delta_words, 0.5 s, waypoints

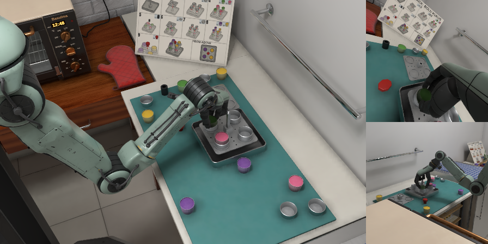R 40 973 944, 0 100 0, 45 0 89, 31, tips 19 30 148, 31 80 150, 8 79 150, -14 51 68. Camera 1866, -4 72 69, 100 6 0

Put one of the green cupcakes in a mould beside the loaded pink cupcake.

R up 2 open 7t500496500i500504500m500505500r500501499
